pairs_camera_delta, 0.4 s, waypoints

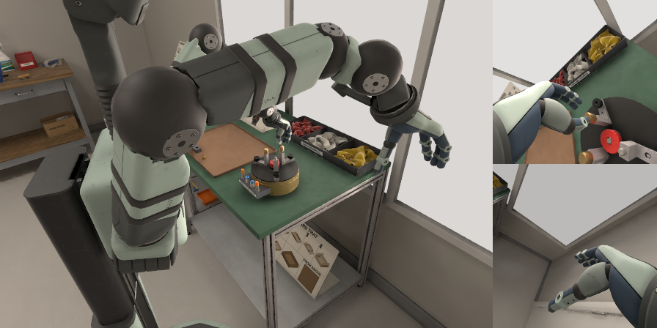R 269 -2 528, 7 84 54, 97 -19 16, 81, tips 13 -10 103, 18 89 104, 3 89 105, -11 90 102. L 141 -85 1193, 7 84 54, -62 47 -63, 24, tips 12 -21 104, 20 -58 105, 5 -58 105, -9 -34 56. Base. Camera 762, -7 -84 -54

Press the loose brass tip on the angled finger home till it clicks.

R: position x=+0 y=+0 z=+0 | L: position x=+4 y=+1 z=+6 rotation rx=+0.0 ry=+0.0 rz=-0.1 grip=-1 thumb thumb_x=+0 thumb_y=+0 thumb_z=+0 index index_x=+0 index_y=+0 index_z=+0 middle middle_x=+0 middle_y=+0 middle_z=+0 ring ring_x=+1 ring_y=+0 ring_z=+0 | base forward=+0 left=+0 turn_left=+0.0
